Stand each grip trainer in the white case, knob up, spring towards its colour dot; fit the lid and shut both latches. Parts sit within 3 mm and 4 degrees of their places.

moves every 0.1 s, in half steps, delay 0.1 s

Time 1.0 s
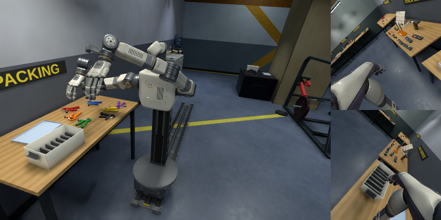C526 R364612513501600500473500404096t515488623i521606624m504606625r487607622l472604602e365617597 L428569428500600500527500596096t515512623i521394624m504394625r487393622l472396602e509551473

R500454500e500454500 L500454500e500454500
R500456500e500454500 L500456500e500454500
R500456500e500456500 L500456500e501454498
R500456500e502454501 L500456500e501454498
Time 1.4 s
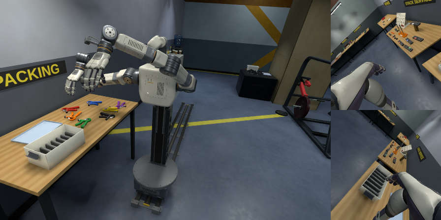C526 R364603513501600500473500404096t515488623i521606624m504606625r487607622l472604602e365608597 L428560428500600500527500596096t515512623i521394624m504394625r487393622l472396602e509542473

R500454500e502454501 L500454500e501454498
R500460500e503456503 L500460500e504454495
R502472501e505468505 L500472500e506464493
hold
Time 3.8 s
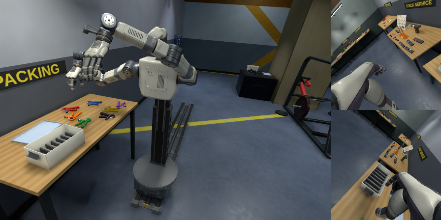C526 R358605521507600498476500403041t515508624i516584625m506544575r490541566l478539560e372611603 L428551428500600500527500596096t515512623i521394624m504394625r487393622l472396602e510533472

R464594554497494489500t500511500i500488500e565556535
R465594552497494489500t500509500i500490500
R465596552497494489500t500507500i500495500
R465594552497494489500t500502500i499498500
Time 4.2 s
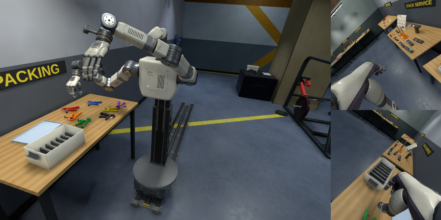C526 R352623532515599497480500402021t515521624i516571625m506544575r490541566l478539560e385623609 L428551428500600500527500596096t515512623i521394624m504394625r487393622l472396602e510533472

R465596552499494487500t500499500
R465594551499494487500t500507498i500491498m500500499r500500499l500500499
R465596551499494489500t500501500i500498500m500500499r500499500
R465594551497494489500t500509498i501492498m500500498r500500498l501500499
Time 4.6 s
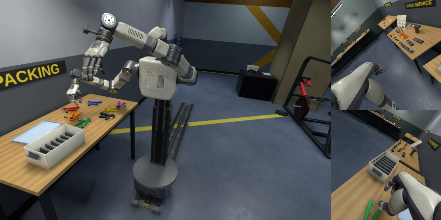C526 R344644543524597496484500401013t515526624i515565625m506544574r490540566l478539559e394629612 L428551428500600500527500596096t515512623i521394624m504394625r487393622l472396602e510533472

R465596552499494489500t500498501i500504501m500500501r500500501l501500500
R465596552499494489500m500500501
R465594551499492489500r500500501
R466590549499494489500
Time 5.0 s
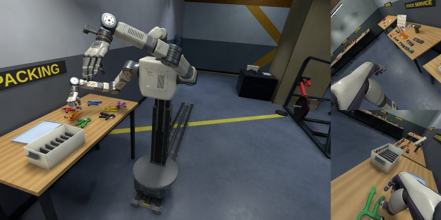C526 R339661552531595496488499401016t515525624i516569625m506543574r490540566l479539559e395631612 L428551428500600500527500596096t515512623i521394624m504394625r487393622l472396602e510533472

R469576543498494491500
R476558535500496494500
R486532521
R493514509
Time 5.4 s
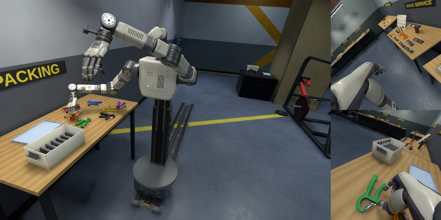C526 R333675560537593496492499400017t515524625i515569625m506544574r490540566l479539559e392630609 L428551428500600500527500596096t515512623i521394624m504394625r487393622l472396602e510533472

R499502502500500500500
hold
hold
R498520499t500502500i500499500
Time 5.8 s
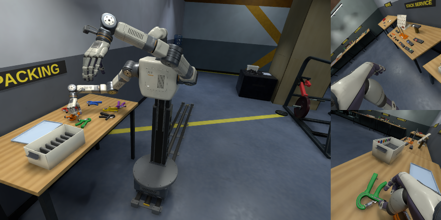C526 R333675560537593496492499400017t515524625i515569625m506544574r490540566l479539559e391630608 L428551428500600500527500596096t515512623i521394624m504394625r487393622l472396602e510533472

R498542499t500508499i500493499m500500499r500500499
R498558499t500502500i500499500m500500501
R498560499500498500500i499500500m500500501
R498548499m500500501
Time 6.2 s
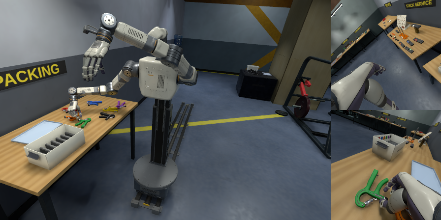C526 R333685560538593496492499400012t515528624i515567625m506543575r490540566l479539559e391632605 L428551428500600500527500596096t515512623i521394624m504394625r487393622l472396602e510533472

R499530502
R499514502
hold
hold
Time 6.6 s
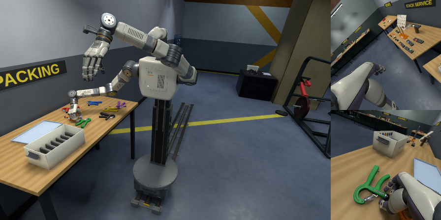C526 R333689560537593496493499400013t515527624i515567625m506543575r490540566l479539559e390632604 L428551428500600500527500596096t515512623i521394624m504394625r487393622l472396602e510533472

hold
R502504501
R504506499502502501500t499505500i500495500
hold
Rt500506500i501495500
Rt500506500i501495500
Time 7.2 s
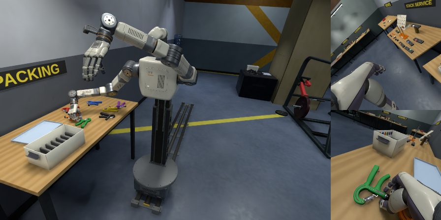C526 R333689560537593497492500400009t515529625i515563625m506543575r490540566l479539559e391632605 L428551428500600500527500596096t515512623i521394624m504394625r487393622l472396602e510533472

Rt500506499i501495500
Rt499507499i500495500
Rt500505500i500499500
Rt500506498i501495498m500500499
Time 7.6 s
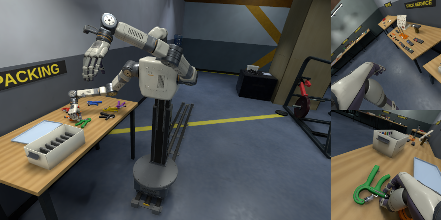C526 R333689560537593497492500400005t516531626i516560626m506543575r490540566l479539559e391632605 L428551428500600500527500596096t515512623i521394624m504394625r487393622l472396602e510533472

Rt500511497i501491497m500500497r500500498l500501498
Rt501514496i502488496r500500497l500500497
Rt500513496m500500497
Rt500514496m500500497r500500497l501500498
Rm500500497r500500497l501501498
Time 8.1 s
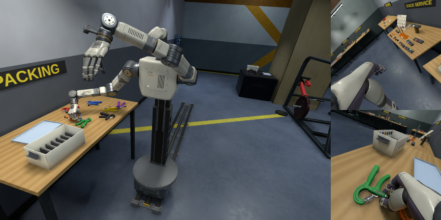C526 R333689560537593497492500400004t516532625i516558625m506544571r490540563l479539557e391632605 L428551428500600500527500596096t515512623i521394624m504394625r487393622l472396602e510533472

Rm500500497l501501498
Rm500500497r500500497l500500498
hold
R504492499t500512497i501490497m500500497r500501497l500500498
R511470499497500497500t500511497i501491497m500500497
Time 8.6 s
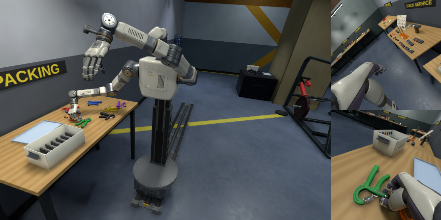C526 R333689560537593497492500400004t516532625i516558625m506544567r491540559l479540553e391633605 L428551428500600500527500596096t515512623i521394624m504394625r487393622l472396602e510533472

R519446499t500509497i501492497m500500497
R530430498t500505498i500495498m500501499r499502500l500501500
R535422499m500500501r499501501l500501501
R538414498m500500503r499500502
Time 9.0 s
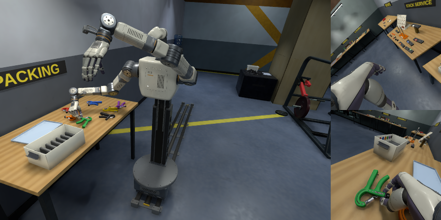C526 R336680560538593496492499400004t515533624i516560626m506544564r490541557l479540552e394632609 L428551428500600500527500596096t515512623i521394624m504394625r487393622l472396602e510533472

R530418498t501506499i501493498l500500501
R515430498r500500501
R504452499t501507499i501492498
R500476500t501508498i502491497m500500499r500501499
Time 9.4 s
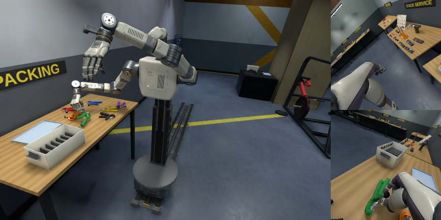C526 R342664560538593496492499400004t515533625i516560626m507544567r490541559l478541554e397630614 L428551428500600500527500596096t515512623i521394624m504394625r487393622l472396602e510533472

Rl500500499
Rm500500498r500501498
hold
R501496498t501509497i501490497l501501499
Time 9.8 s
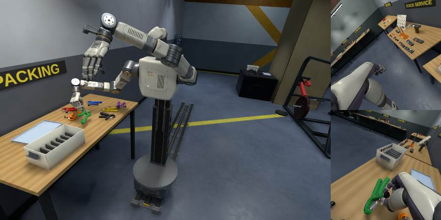C526 R342662560538592496492499400004t515533625i516560625m507544565r490542558l478541553e397630614 L428551428500600500527500596096t515512623i521394624m504394625r487393622l472396602e510533472

R500478492499510504500t501510497i501489497m500501499r500500499
R502456484500520508500m500501498l500501499
R504440470499530510500
R506434456501536513500r500501499l500500499
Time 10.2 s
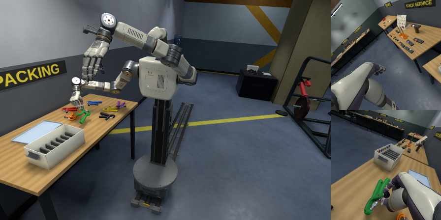C526 R342658558535593493486498401004t515533624i516560626m507545564r490543557l478542552e398630615 L428551428500600500527500596096t515512623i521394624m504394625r487393622l472396602e510533472

R506438441501538513500
R506444433503540513500
R506452427503540513500
R506456425503538513500
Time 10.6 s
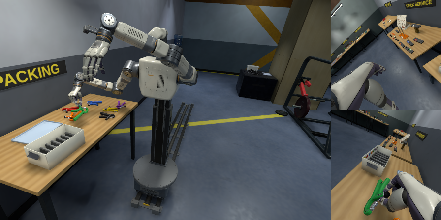C526 R342646548525596487462497407004t515533624i516560626m507545563r490543556l478542551e401633615 L428551428500600500527500596096t515512623i521394624m504394625r487393622l472396602e510533472

R507460421503538511500
R508464419505538512500
R507470417507540510500
R507474417507540510500
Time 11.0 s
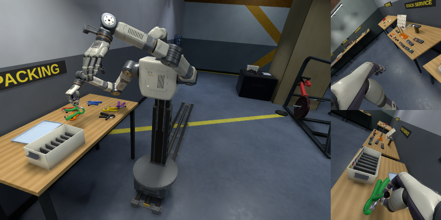C526 R343639533513598485440496420004t515533624i516560626m507545563r490543556l478542551e398633611 L428551428500600500527500596096t515512623i521394624m504394625r487393622l472396602e510533472

R507476415507540510500
R508478413507538510500
R508478411508538508500e419462440
R506482412508538508500
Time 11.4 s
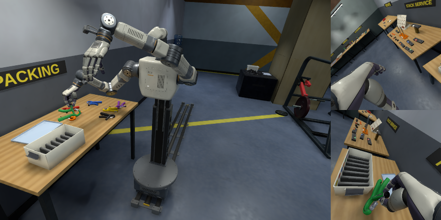C526 R344634516503599489422495438004t515533624i516560626m507545563r490543556l478542551e387631603 L428551428500600500527500596096t515512623i521394624m504394625r487393622l472396602e510533472

R506484412510540509500
R506488412510540507500
R505490416510538507500
R503494422509536505500
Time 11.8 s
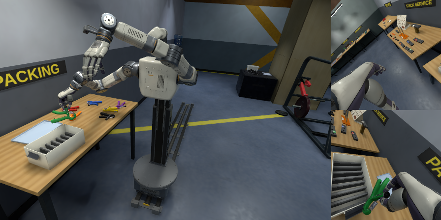C526 R345631497495600497407494463004t515533624i516560626m507545563r490543556l478542551e368617582 L428551428500600500527500596096t515512623i521394624m504394625r487393622l472396602e510533472

R504496420509536505500
R508498413512536503500e494496359
R509498415512532503500e484460377
R508500427510526503500e473420410
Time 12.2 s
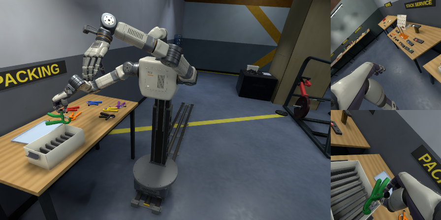C526 R346630484492600505402493484004t515533624i516560626m507545563r490543556l478542551e365616563 L428551428500600500527500596096t515512623i521394624m504394625r487393622l472396602e510533472

R503500443508524502500e471404432
R503506445508524500500e484408425
R503510438508528500500e500420411
R502514426510532501500e517428393
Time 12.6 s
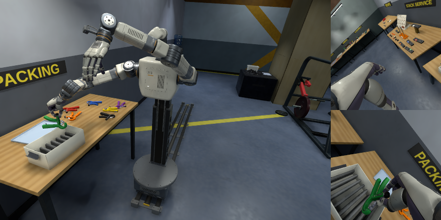C526 R347631472492599513400492501004t515533624i516559626m507545563r490543556l478542551e361600546 L428551428500600500527500596096t515512623i521394624m504394625r487393622l472396602e510533472

R502520418513536499500e538448380
R502524419513536499500e554472380
R503528437511530499500e557492400
R502526457506522500500
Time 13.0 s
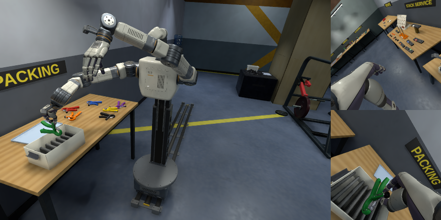C526 R347635457497597522403492523004t515533624i516560626m507545563r490543556l478542551e367589524 L428551428500600500527500596096t515512623i521394624m504394625r487393622l472396602e510533472

R501518482502512501500
R500506494
hold
hold
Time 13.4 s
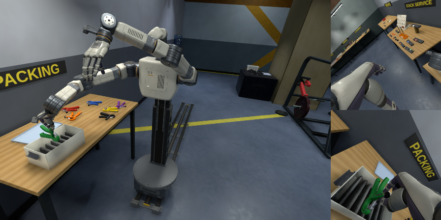C526 R348638452500597525406491533004t515533624i516559626m507545563r490543556l478542551e374590514 L428551428500600500527500596096t515512623i521394624m504394625r487393622l472396602e510533472

R502502501502498501500
R504512499509490507500
R508526500513484512500
R508544500512486510500t502509498i502488496
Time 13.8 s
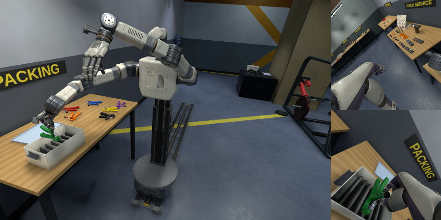C526 R348640452496596528405488529004t515533624i516559626m507545563r490543556l478542551e375591514 L428551428500600500527500596096t515512623i521394624m504394625r487393622l472396602e510533472

R504558501
R500566500
R500566500
R500558500
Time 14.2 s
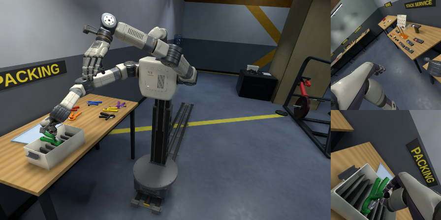C526 R349649452492594532404484524004t516533625i516559626m507545563r490543556l478542551e376595513 L428551428500600500527500596096t515512623i521394624m504394625r487393622l472396602e510533472

R500550500
R500548500
R499550502
R499546502e512514493
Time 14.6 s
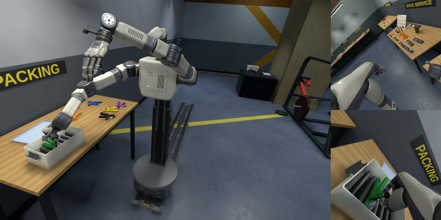C526 R349661452492595532404484524004t516533625i516559626m507545563r490543556l478542551e380601512 L428551428500600500527500596096t515512623i521394624m504394625r487393622l472396602e510533472

R500540500
R500530500
R502522501
R500512500
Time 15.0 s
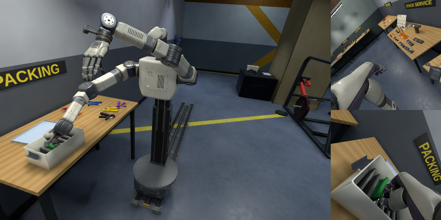C526 R349669452492595532404484524004t516532625i516559626m507545563r490543556l478542551e382603511 L428551428500600500527500596096t515512623i521394624m504394625r487393622l472396602e510533472

hold
hold
hold
R498500499
hold
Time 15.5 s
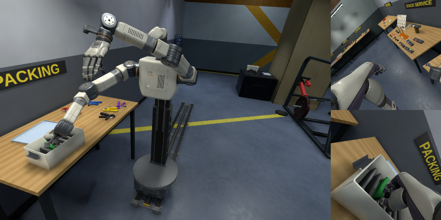C526 R348669452492595531404484524004t516533625i516559626m507545563r490543556l478542551e382603511 L428551428500600500527500596096t515512623i521394624m504394625r487393622l472396602e510533472

R500502500
hold
R500500500
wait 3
Ri501489496
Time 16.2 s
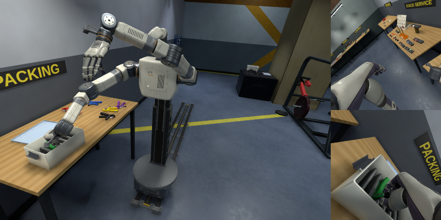C526 R348669452492595532404484524004t516533625i516559626m507545563r490543556l478542551e382603511 L428551428500600500527500596096t515512623i521394624m504394625r487393622l472396602e510533472

Rt501504499i501495498
Rt500499500i500501500
Rt500498500i500502500
Rt500496500i499504500
Rt500495500i499505500m500499503r500498502l500499502
Rt500497500m500498504r500499503l500499503
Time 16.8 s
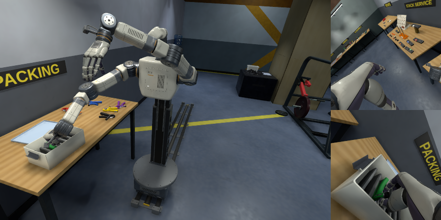C526 R348669452492595532404484524009t515530625i515563626m507545563r490543556l478542551e382603511 L428551428500600500527500596096t515512623i521394624m504394625r487393622l472396602e510533472

Rt500500499i500502500m500499507r500498507l501497504
Rl501499505
R502488501t500501500i500499500r500500504
R502468501m500500502r500500502l500500503
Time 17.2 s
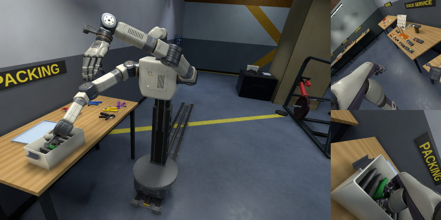C526 R348669452492595532404484524011t515528624i515566626m507543569r490541562l479539556e382603511 L428551428500600500527500596096t515512623i521394624m504394625r487393622l472396602e510533472

R503450505498496499500m500500502r500500502
R502442509498488499500m499500502l500500502
R501450519496478499500m499500502r500499501
R502464530494470498500t499502500i500497500m500500503r500499501
